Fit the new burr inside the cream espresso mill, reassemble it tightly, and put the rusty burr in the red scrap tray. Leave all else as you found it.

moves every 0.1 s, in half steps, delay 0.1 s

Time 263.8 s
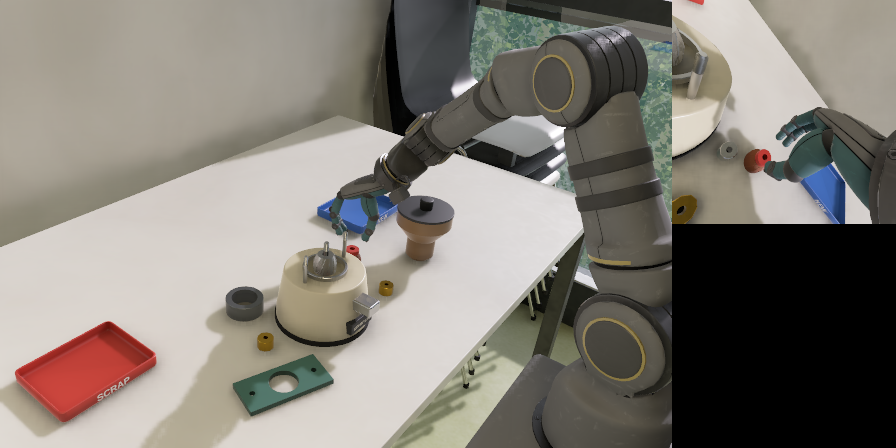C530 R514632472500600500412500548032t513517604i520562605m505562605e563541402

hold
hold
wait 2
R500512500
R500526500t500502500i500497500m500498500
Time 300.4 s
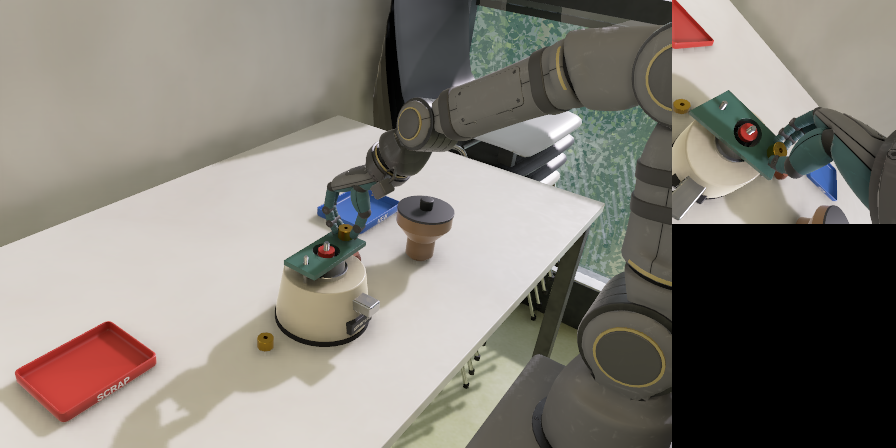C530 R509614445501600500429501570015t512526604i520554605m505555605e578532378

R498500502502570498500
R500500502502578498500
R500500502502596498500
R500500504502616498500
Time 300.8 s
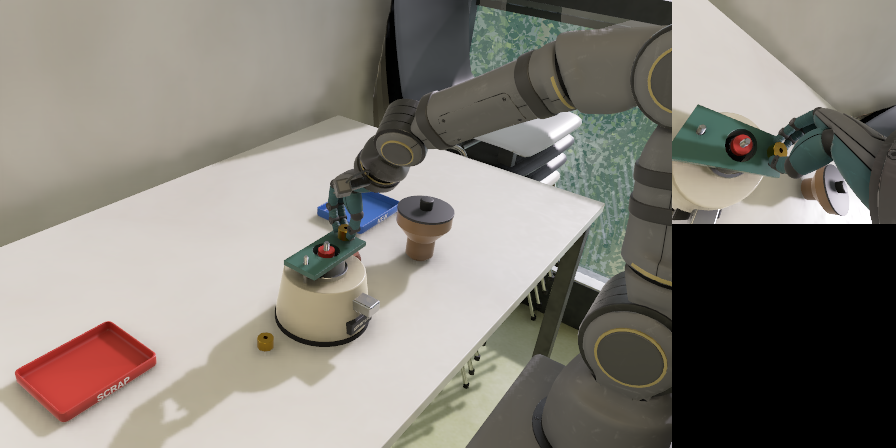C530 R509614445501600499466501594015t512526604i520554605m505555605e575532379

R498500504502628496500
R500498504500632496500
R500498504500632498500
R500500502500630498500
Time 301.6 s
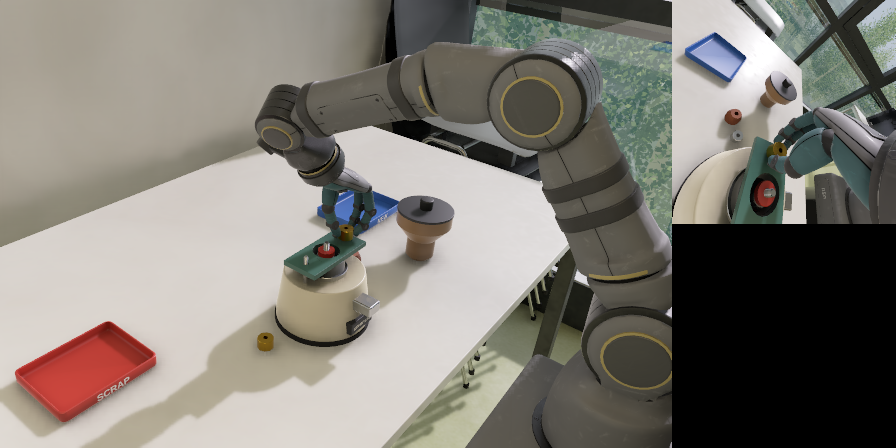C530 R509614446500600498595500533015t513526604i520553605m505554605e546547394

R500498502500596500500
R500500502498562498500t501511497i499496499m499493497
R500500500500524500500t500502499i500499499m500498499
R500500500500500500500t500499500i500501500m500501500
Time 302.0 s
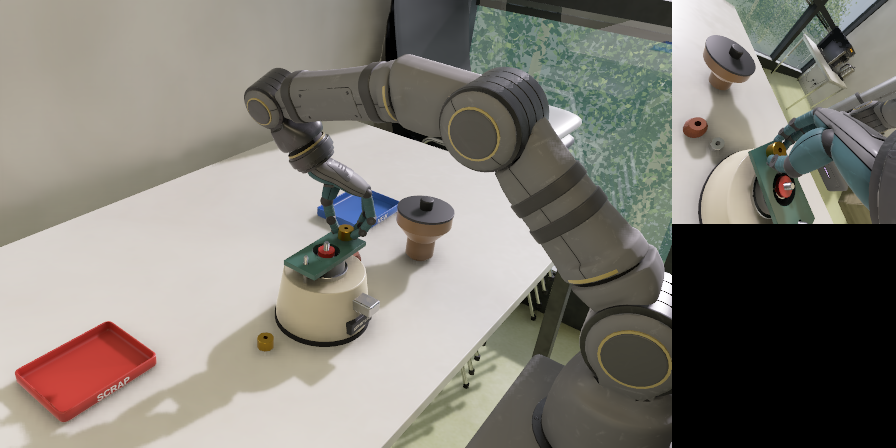C530 R509614446500600498598500479016t513525604i520554605m505554605e541554400

R500498500502492500500t500498500i500501500m500501500
R502500500502480498500t500498500i500502500m500502500
R502500500502444500500t499498500i500502500m500502500
R502500498502404500500t499495500i500505500m500505500
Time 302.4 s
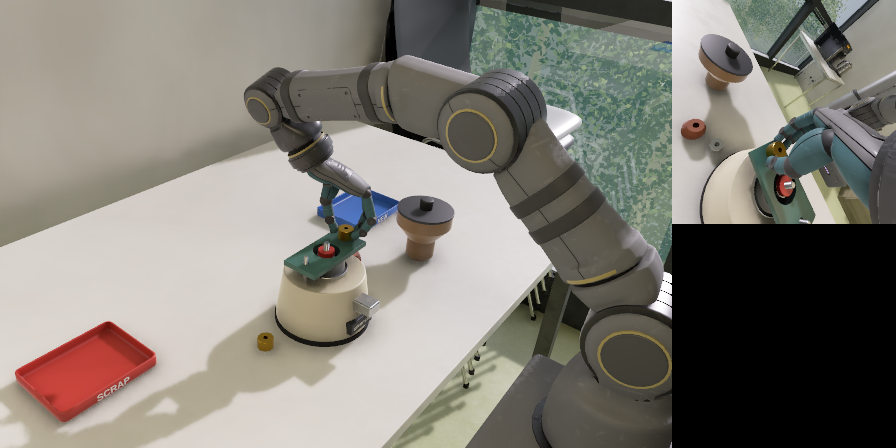C530 R509614446500600499599500486020t514523604i520556605m505556605e542552397

R502498498502380500500t499495500
R500498500500372500500m500503500
R500498502500370500500
R500498502500370500500
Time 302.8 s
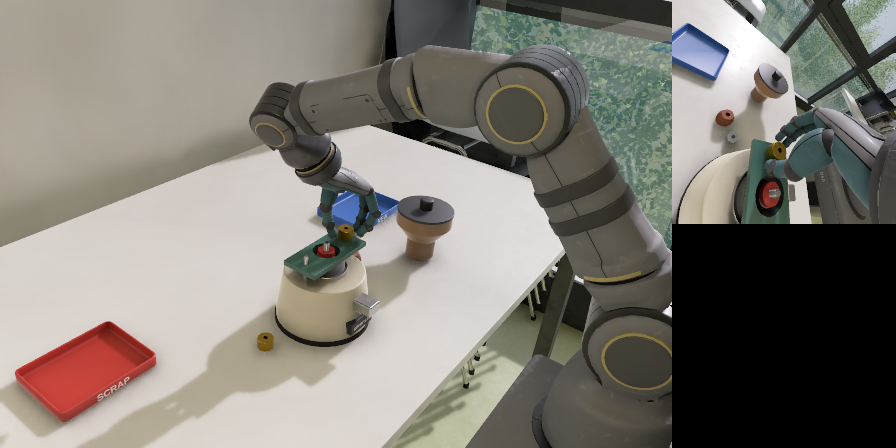C530 R509614446500600500584500554029t513518604i520560605m505561606e553541388

R500498500500370500500
R500500498500370500500
R500500498500370500500
R500500500500376502500
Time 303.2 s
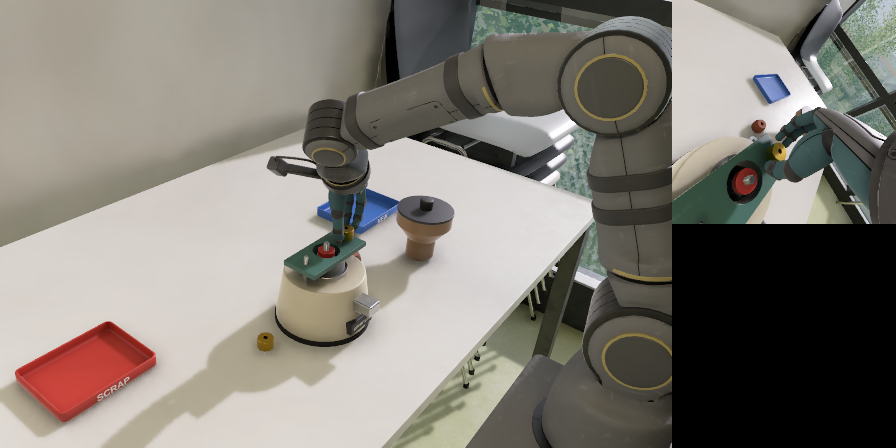C530 R509614445500600500519500598030t513518604i520561605m505561606e569533381

R502500500500394502500
R500500502500410502500
R500498502500422500500
R500498504500428500500
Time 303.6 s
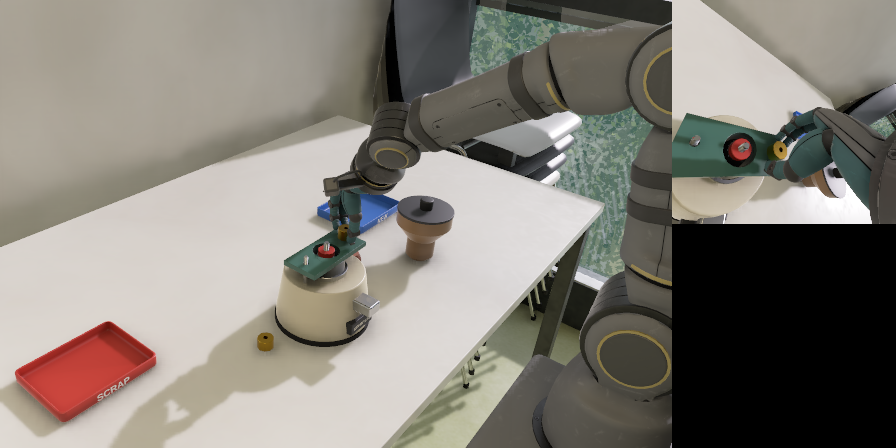C530 R509615445500600500456500590030t513518604i520561605m505561606e577532378

R500498502500430500500
R500500502500432500500
R500500502500434500500
R500500502500424500500
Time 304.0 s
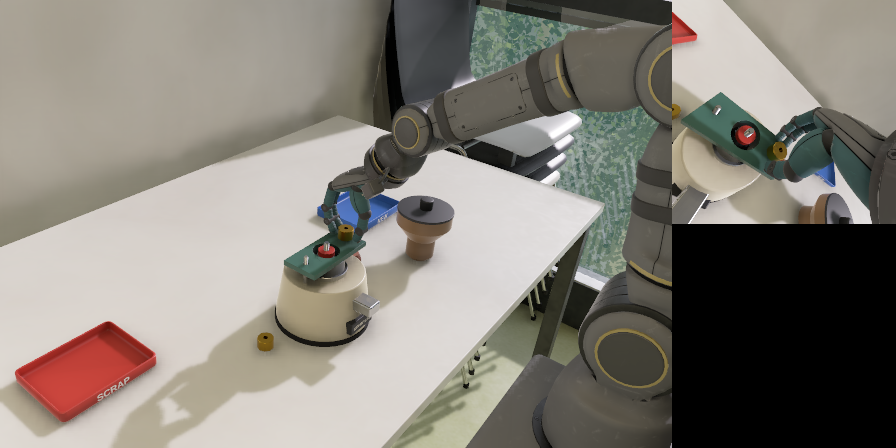C530 R509614445501600500426501568030t513518604i520561605m505561606e578532378

R498498502500408502500
R496498502500392504500
R496498502500380504500
R498498502500374502500
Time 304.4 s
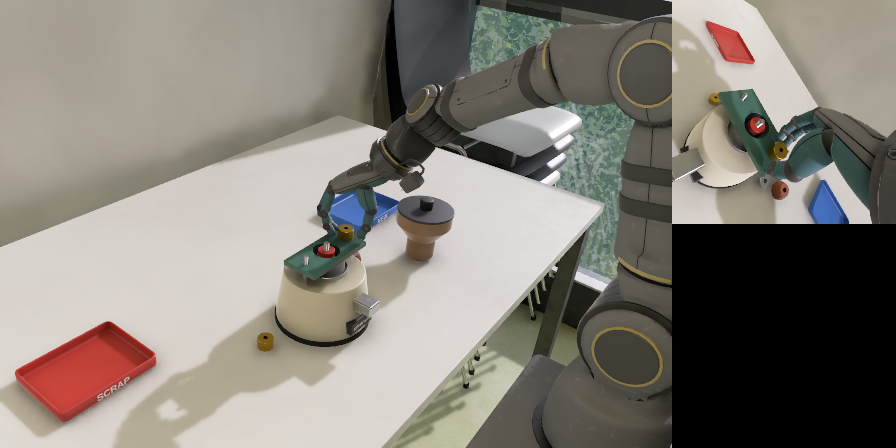C530 R509614445501600500402501522030t513518604i520561605m505561606e573533384

R500498502500370502500
R500500500500370500500
R500500500498370500500
R500502500498370500500
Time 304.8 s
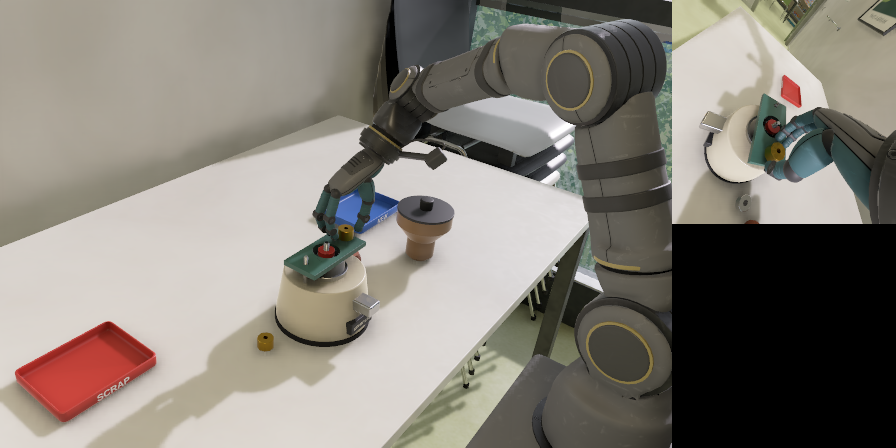C530 R509614446500600501416500446030t513518604i520561605m505561606e563539397

R502500500498370500500
R502500500500370500500
R500498500500370500500
R498498500500382500500t500504500i500496500m500495500
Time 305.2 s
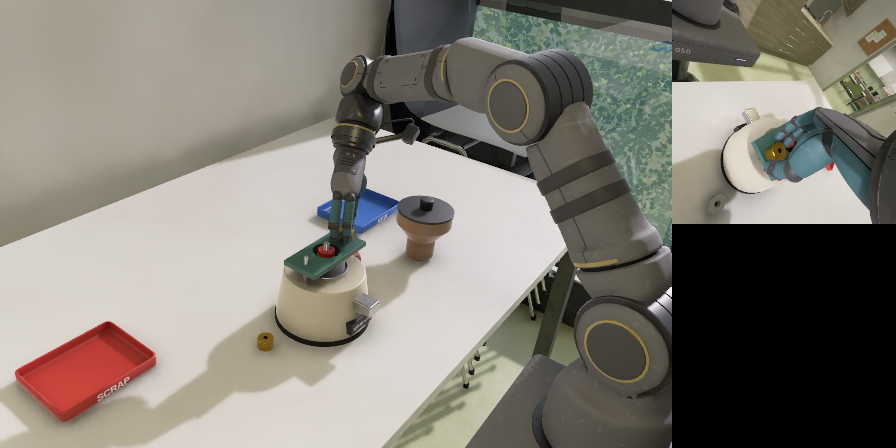C530 R509614445500600500480500402030t513518604i520561605m505561606e554550409

R500498500498414500500i500495500m500494500
R500500500498448500500t500504500
Rt500504500i500495500m500494499
Ri500495500m500494499
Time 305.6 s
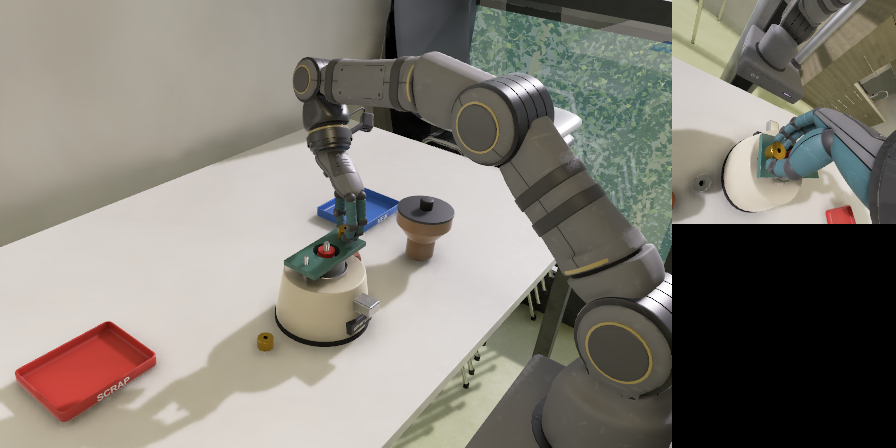C530 R509614445500600499540499408021t513522604i520556605m505555606e547557411

Rt500503500i500495500m500499500
R500498500502500500500i499499499m500499499
Rt501509498i499496499m500496498
Rt501513496i499495498m500493497
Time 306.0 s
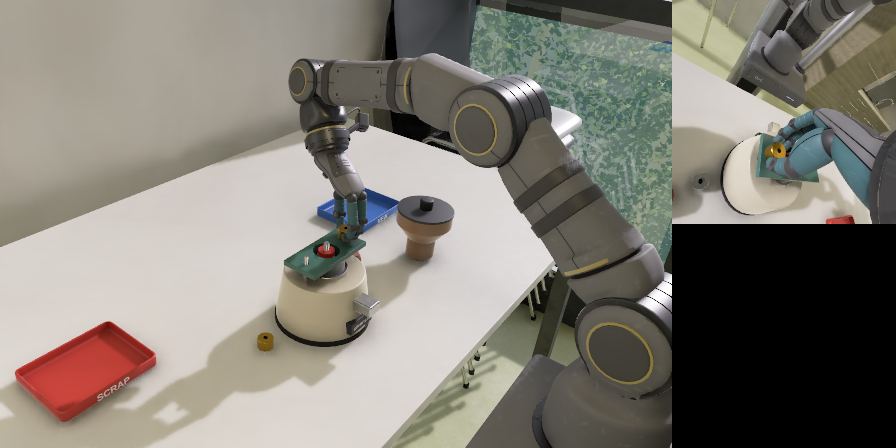C530 R509614445500600500541500409018t513523604i520554605m505554605e547557411

R500500502500516500500i499494498
R500500500500558500500i499493498m500492498
R502498500500598500500
R502498500500624500500e546450479
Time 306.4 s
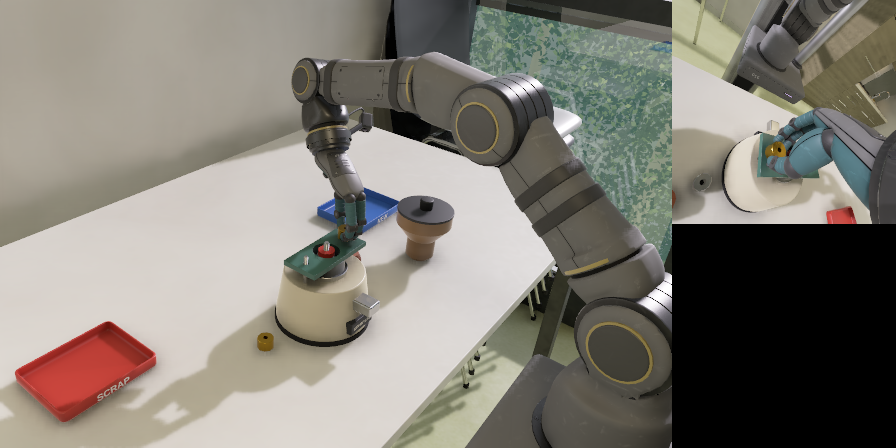C530 R509614445500600500523500403016t513524604i520554605m506553605e550554411

R500498500500630500500t501513496m499493497
R500498502500632500500t502516496i498493498m499493497
R500498502500632502500t503518494i498492497m499492496
R500498500500630502500
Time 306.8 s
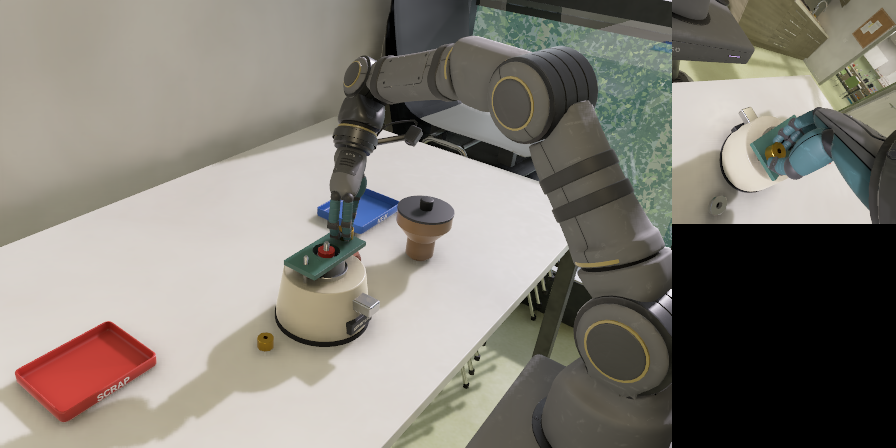C530 R509614445500600500446500416016t512524604i520553605m505552605e559544403

R500498500500630500500i499491497
R500498500500630500500t502518494
R500498500500630500500
R502498500500628500500
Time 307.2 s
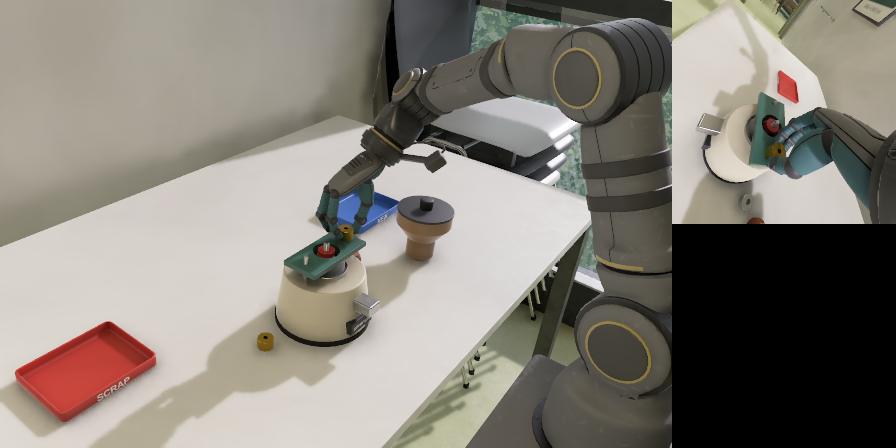C530 R509614446500600500404500471015t512524604i521552605m505552605e567537393

R502500498500620500500
R500500498500600500500
R500498500502580500500
R498498500500568500500
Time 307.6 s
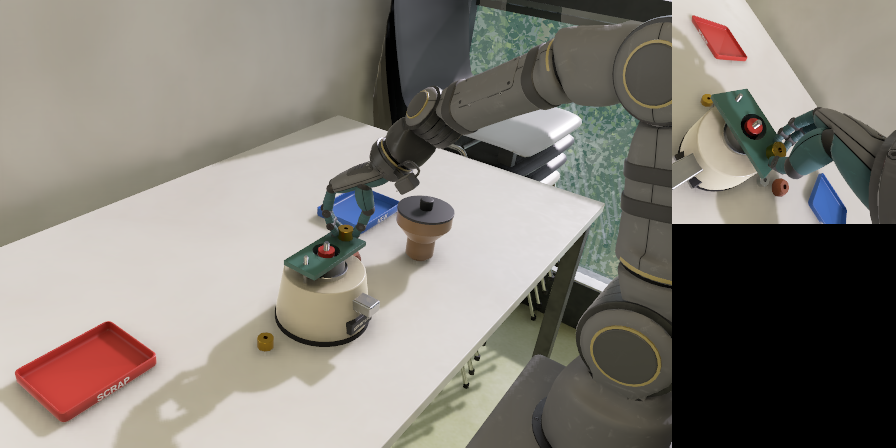C530 R509614445500600500413500549015t511526604i521553605m505553605e577532380

R498498500500564498500
R498498500500564498500t504516495i497490497m500490496
R498498500502564498500
R498498500502566498500
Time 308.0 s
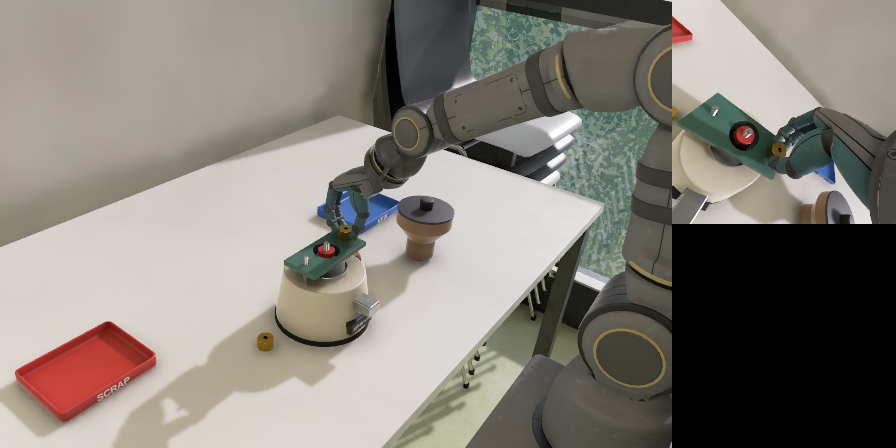C530 R509614445500600499439501579015t511526604i521553605m505553605e578532378

R498498500502574498500
R498498502502594498500
R498498502502614498500
R498498502502628498500
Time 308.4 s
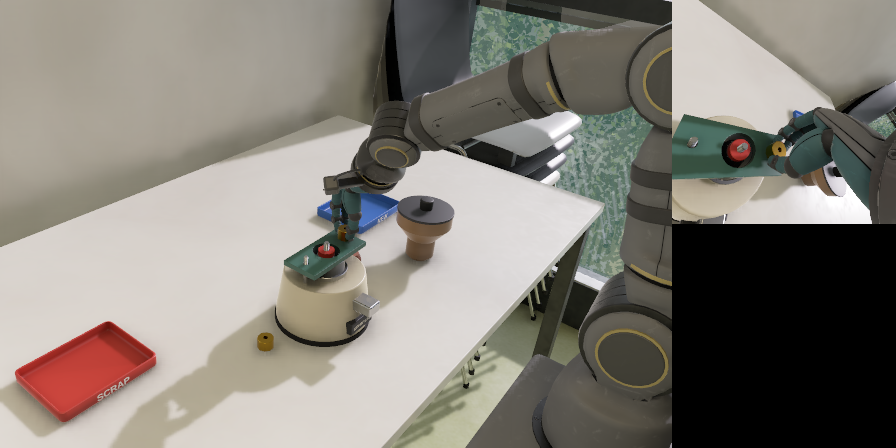C530 R509614445500600499476501597015t512526604i520554605m505553605e575532379

R498498502502632498500
R498498502502632498500
R498498502500630498500
R498498502500630498500
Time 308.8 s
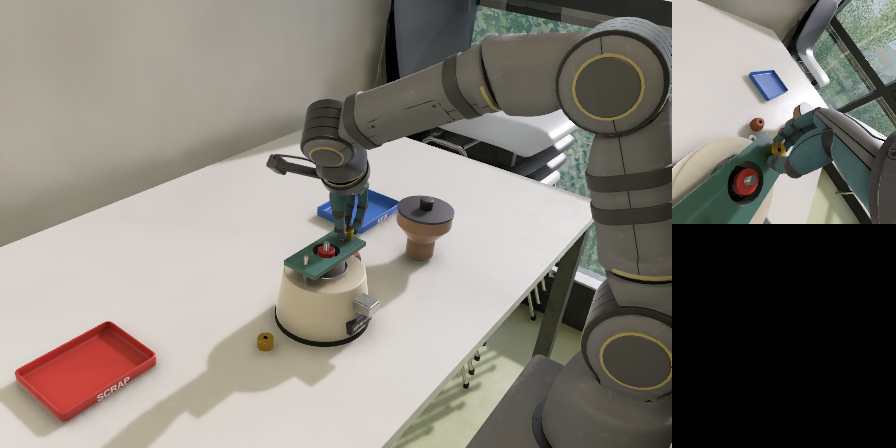C530 R509614445499600500561501580015t513525604i520553605m505553605e557539387

R498498502500630498500
R500498502500632498500
R500498502500620498500
R500498502498592498500
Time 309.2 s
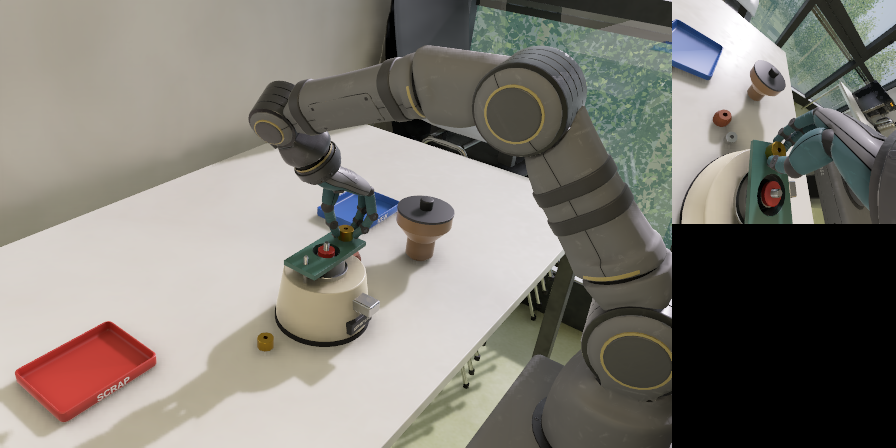C530 R509614445499600500599501511015t513525604i520553605m505552605e544549396

R500498502498558498500t502510497i499494498m500494498
R500498502498522498500t500502500i500499500m500499500
R500498502500484500500t500499500i500501500m500501500
R500498500500436500500t500498500i500501500m500502500
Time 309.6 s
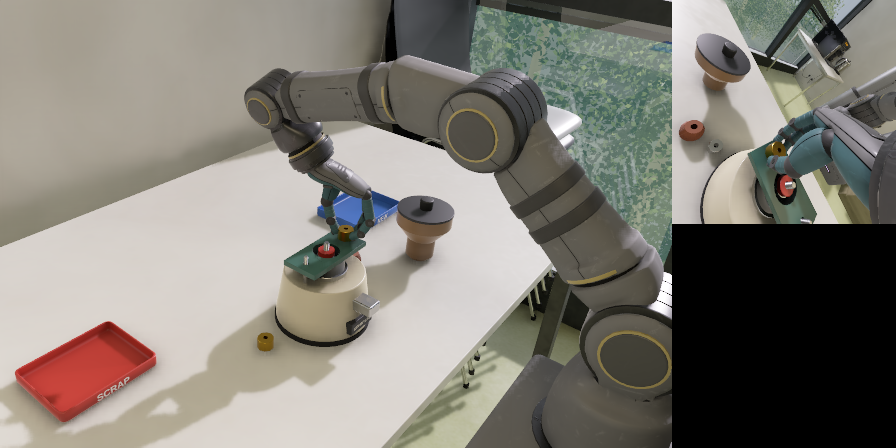C530 R509614445500600500598500478016t513525604i521554605m505553606e542553399

R500498500500396500500t500498500i500502500m500502500
R500498502500376500500t500498500i500502500m500503500
R500498500500370500500t500494500i500506500m500506500
R502498500500370500500t500495500
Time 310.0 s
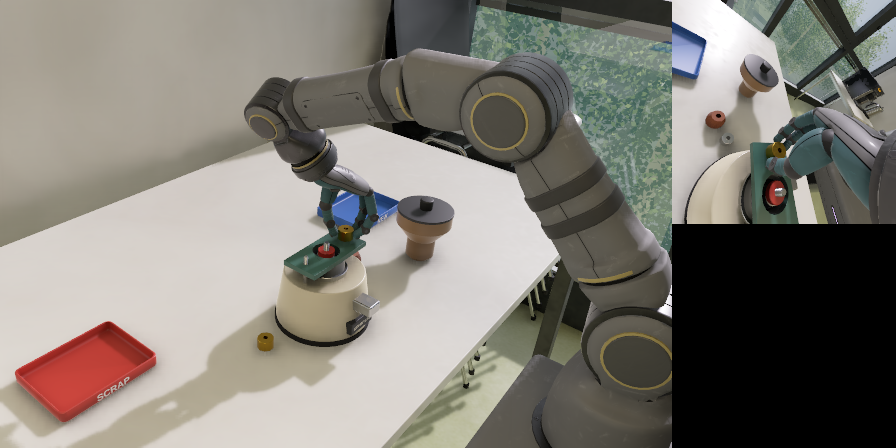C530 R509614446500600500592500538021t513522604i521556606m504556606e550543390

R500498500500368500500t500497500m501504500
R500500500500370500500i499501500
R500500500500370500500
R500500500500370500500
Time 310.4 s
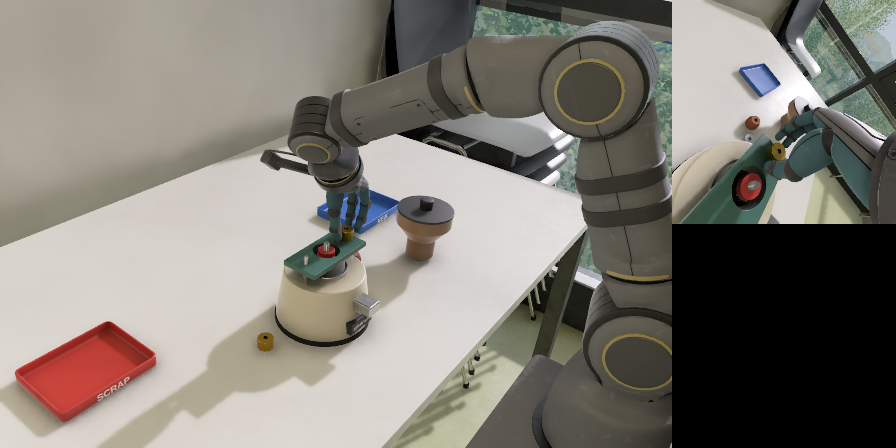C530 R509614445500600500536500593030t512518604i520561606m505561606e565534382

R500500500500378502500
R500500500500394502500
R500500500500412502500
R500498502500422500500
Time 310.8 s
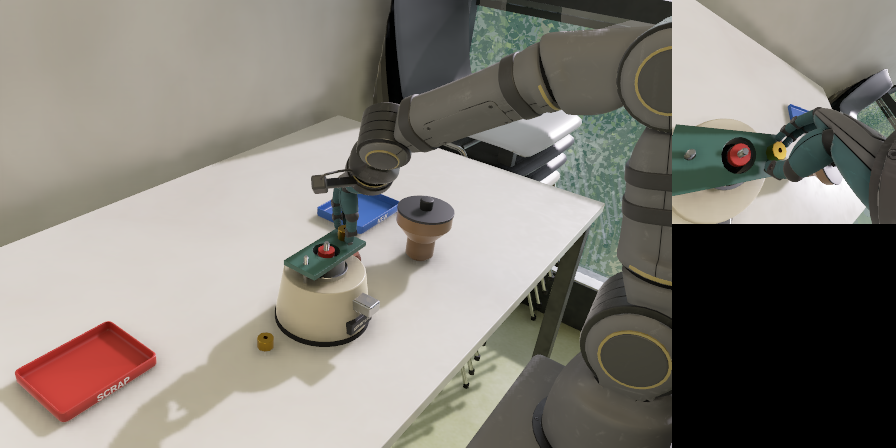C530 R509614445500600500465500594030t512518604i520561606m505561606e576532378

R500498504500428500500
R500498504500432500500
R500500504500434500500
R500500502500434500500
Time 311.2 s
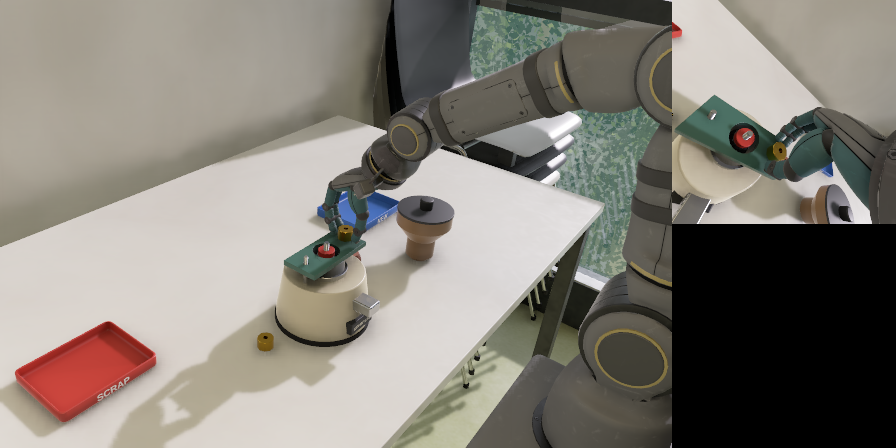C530 R509614445501600499429501571030t512518604i520561606m505561606e578532379

R498500500500422502500
R498498500500406502500
R498498502500392502500
R496498502500380502500
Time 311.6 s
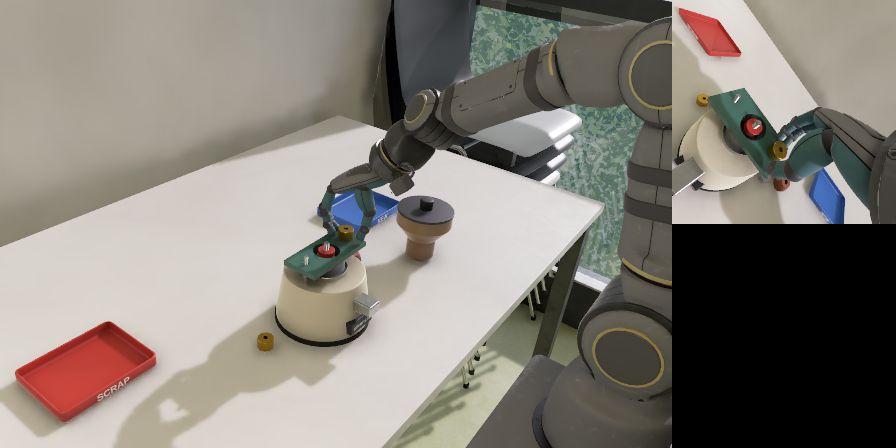C530 R510615445501600499407501536030t512518604i520561606m505561606e575533382

R498498502500372502500
R500500502500368502500
R500500500500368502500
R500500500498370502500
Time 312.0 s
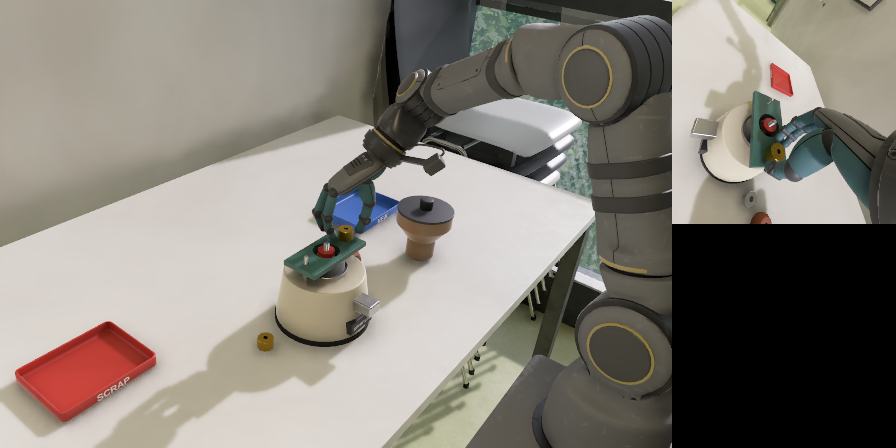C530 R509614446500600501412501453030t512518604i520561606m505561606e563540398

R500500500498370500500
R502500500498370500500
R502500500500370500500
R500500500500370500500
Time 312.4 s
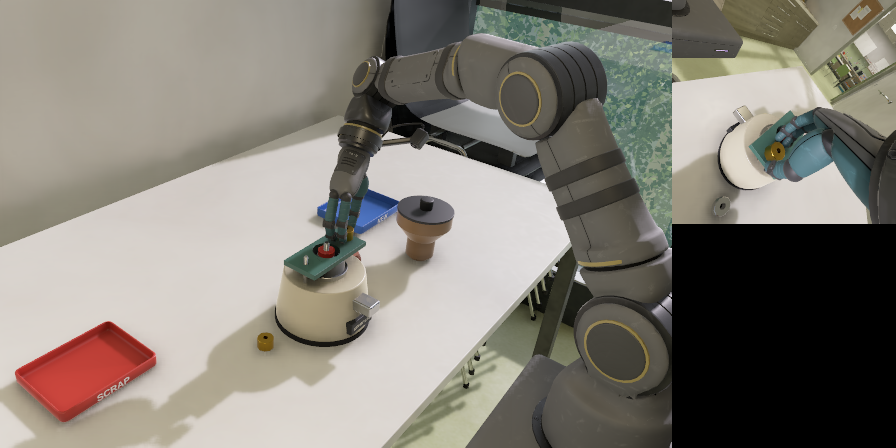C530 R509614446500600500464500407030t512518604i520561606m505561606e556548407

R500498500500386500500t500505500i500494500m500494500
R500498500500418498500
R500498500500452498500t500505500i500494500m500494500
Rt500504500i500494499m500494499
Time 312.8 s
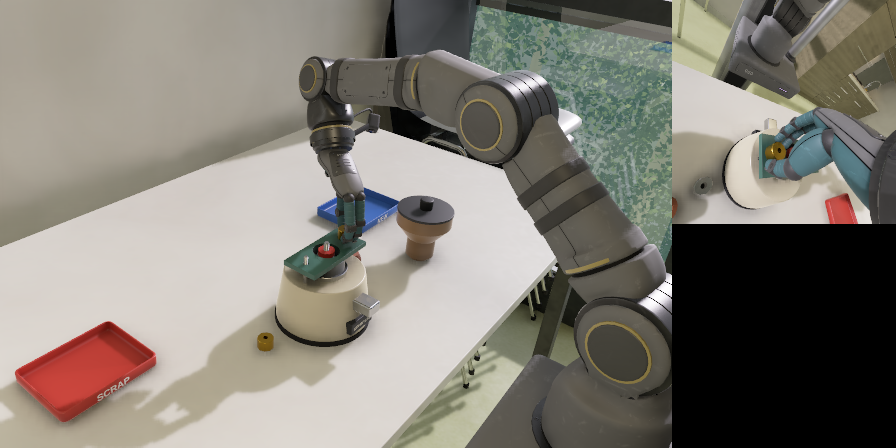C530 R509614445500600500533500405023t513521604i520557606m505557606e548556411

Rt500504500i500494500m500494500
Rt500500499i500498500m500499500
Rt501507498i499496498m500497498
Rt501514496i499493497m499494496
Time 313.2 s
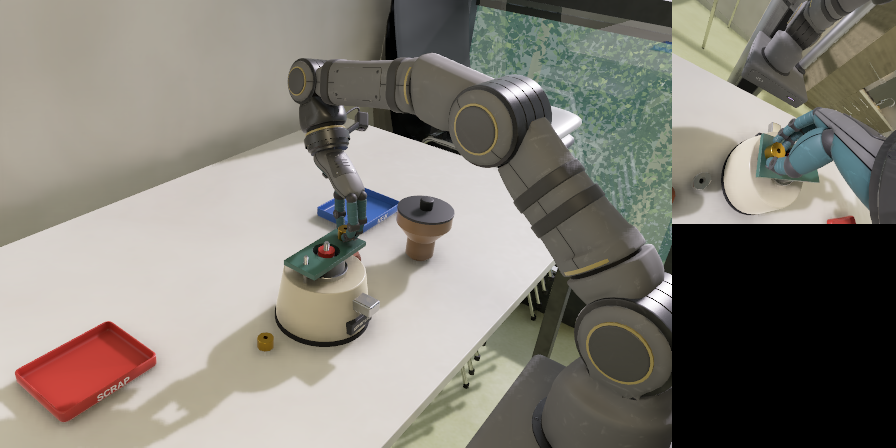C530 R509614445501600500541500409018t513522604i520554606m506553606e547557411

R500500502500520502500t502519494i499490496m499491495e502496496
R500500500500562502500m499492497
R502498500500602500500i498489497m500492497
R502498500500624500500
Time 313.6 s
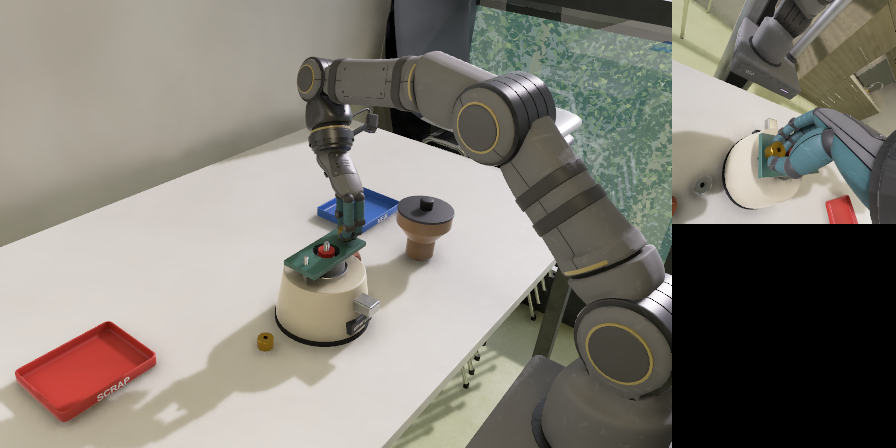C530 R509614445500600500512500401015t512525604i521553605m505552605e550554410

R500498500498630500500i498490497
R500498500500632500500
R500498500500632500500
R502498500500630500500
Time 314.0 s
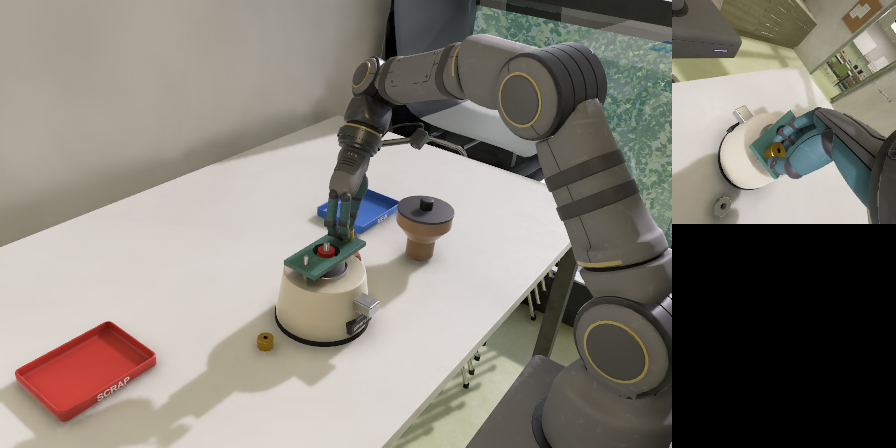C530 R509614446500600500445500417015t512524604i521552605m505552605e557547406

R500498500500630502500
R500498500500630502500
R500500498500630500500
R500500498500628500500
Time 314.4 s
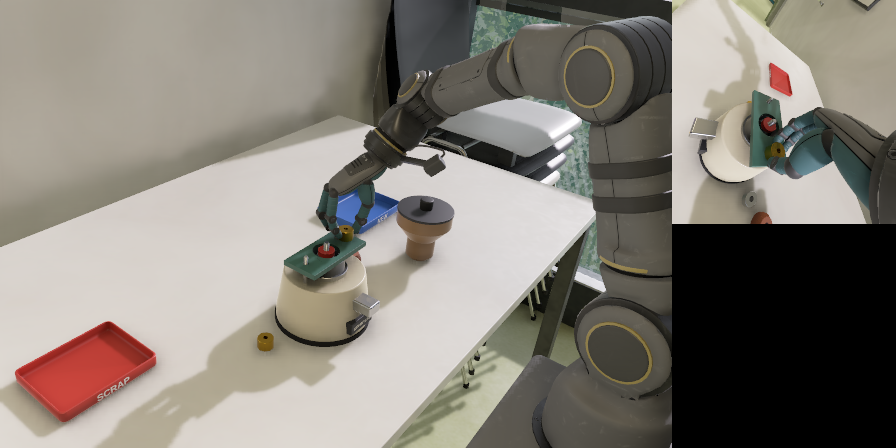C530 R509614446500600500400500492015t511524604i521552605m505552605e570535389

R500500498500618498500
R500500498500598500500t505518494
R500500498502578500500
R500500498502566500500
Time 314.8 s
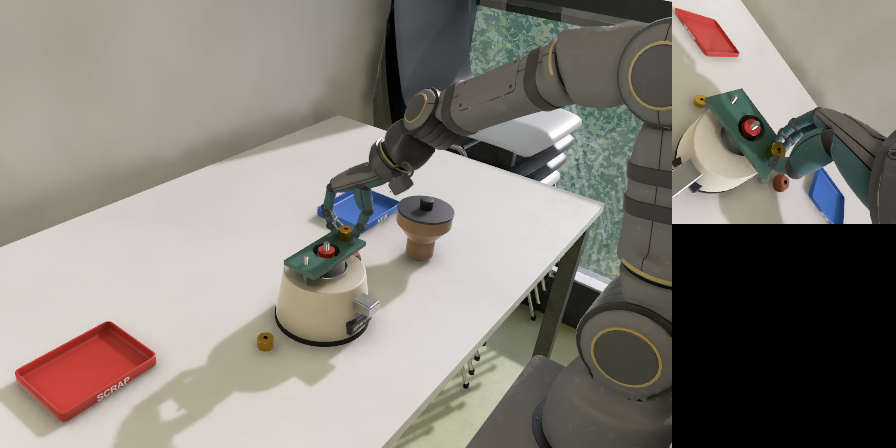C530 R509614446500600499413500550015t511525604i521553605m505552605e576532381

R498500498500564498500
R498500498500564498500
R498500498500566498500
R498498500502566498500
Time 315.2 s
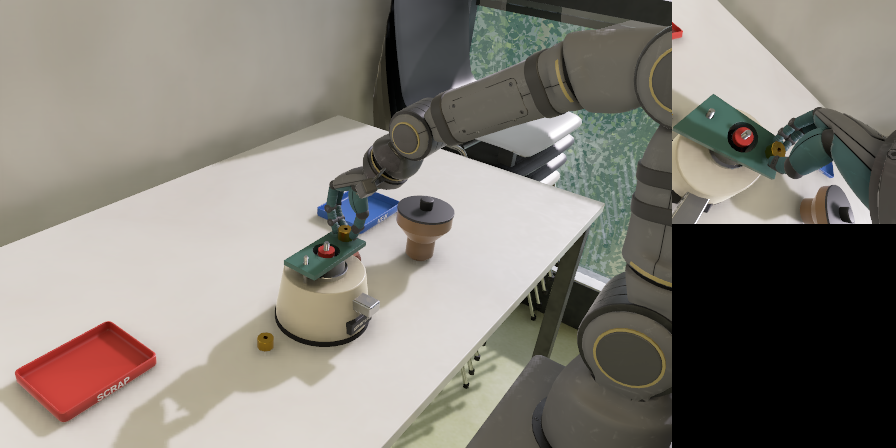C530 R509614445500600499444501583015t512525604i521553605m505553605e578532378

R498500500502576498500t505516495i497489496
R498498500502596498500
R498498502502616498500
R496498502502628498500
